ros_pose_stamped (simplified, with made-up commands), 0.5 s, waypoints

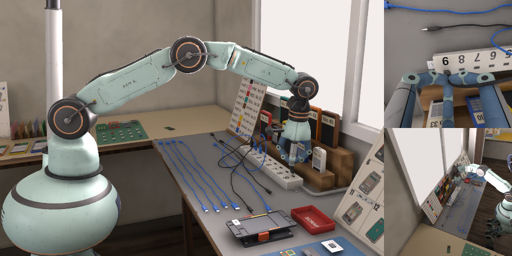R 597 -202 75, -5 8 -100, 65 76 3, 0, tips 0 -8 133, 7 5 133, -6 4 131. Base. Camera -63 -1049 515, 34 89 -29, 93 -37 -4
pose: {position: {x: 0.5968, y: -0.2015, z: 0.0754}, orientation: {x: -0.346, y: -0.937, z: -0.032, w: 0.037}}
gripper: {position: 0.0003}
thumb: {thumb_x: 0.0000, thumb_y: -0.0078, thumb_z: 0.1332}
index: {index_x: 0.0073, index_y: 0.0055, index_z: 0.1332}
middle: {middle_x: -0.0063, middle_y: 0.0039, middle_z: 0.1312}
base: {forward: 0.0000, left: 0.0000, turn_left: 0.000}

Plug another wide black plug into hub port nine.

pose: {position: {x: 0.5974, y: -0.2010, z: 0.0682}, orientation: {x: -0.345, y: -0.937, z: -0.032, w: 0.037}}
gripper: {position: 0.0000}
thumb: {thumb_x: 0.0000, thumb_y: -0.0047, thumb_z: 0.1310}
index: {index_x: 0.0032, index_y: 0.0015, index_z: 0.1300}
middle: {middle_x: -0.0049, middle_y: 0.0027, middle_z: 0.1301}
base: {forward: -0.0001, left: -0.0001, turn_left: 0.000}
